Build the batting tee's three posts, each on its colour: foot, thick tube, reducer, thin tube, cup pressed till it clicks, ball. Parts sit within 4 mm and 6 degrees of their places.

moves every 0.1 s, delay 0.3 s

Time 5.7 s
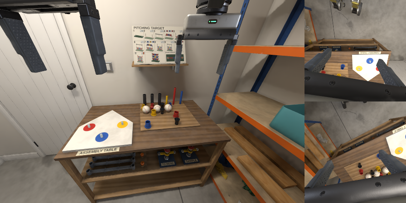C529 R536517325500600500401500512110e576477266 L466509294500600500401500511110e406479263 E507530

B567500500
B564500500
B560500500
B554500500
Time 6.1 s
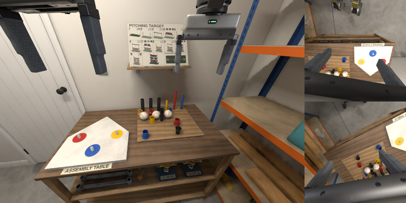C530 R536517325500600500401500512110e576477266 L466509294500600500401500511110e406479263 E507530

B546500500
B537500500
B526500500
B514500500
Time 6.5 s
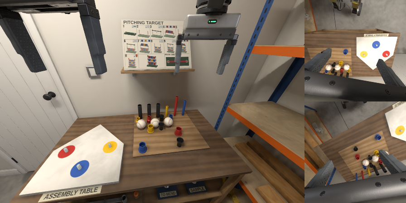C530 R536517325500600500401500512110e576477266 L466509294500600500401500511110e406479262 E507530

B504500501
B500500507
B499500515
B500500524
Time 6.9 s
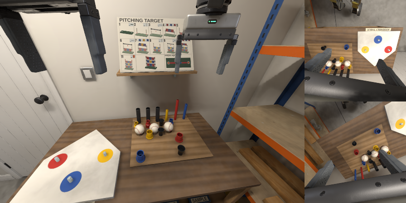C530 R536517325500600500401500512110e576477266 L466509294500600500401500511110e406479262 E507530

L499500501 B500500532
R499500500 B501500541
B501500548
L499500500 B500500555
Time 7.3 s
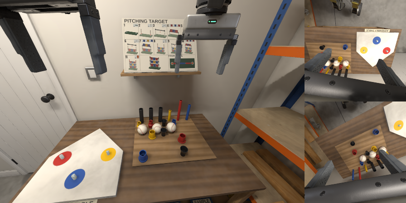C530 R536517325500600500401500512110e576477266 L466509294500600500401500511110e406479263 E507530

B500500561
R499500500 B500500567
B500500572
B500500576
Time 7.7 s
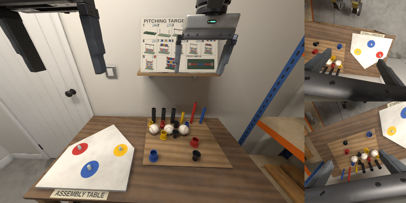C530 R536517325500600500401500512110e574477268 L466509294500600500401500511110e405479260 E507530

B500500579
B500500582
L500500499 B500500583
B500500584
